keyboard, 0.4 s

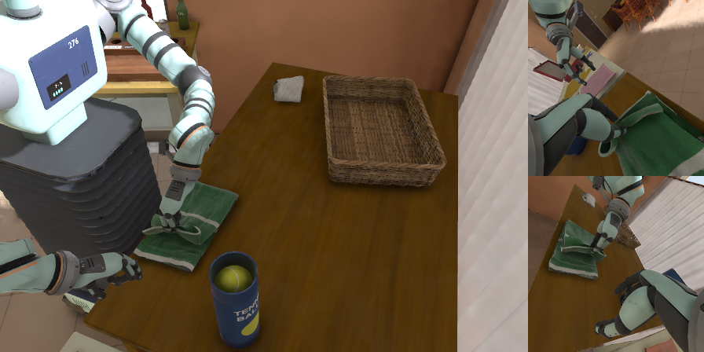R -259 611 340, 8 100 4, 86 -9 50, 36, tips 12 6 105, 13 72 105, 5 36 62. L -193 654 511, -1 100 0, 34 0 94, 0, tips 14 -37 104, 13 -54 105, 6 -38 53. Base. Camera 1514, 0 70 71, 100 0 0

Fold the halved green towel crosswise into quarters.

R> x1 L> a8 f38 s21
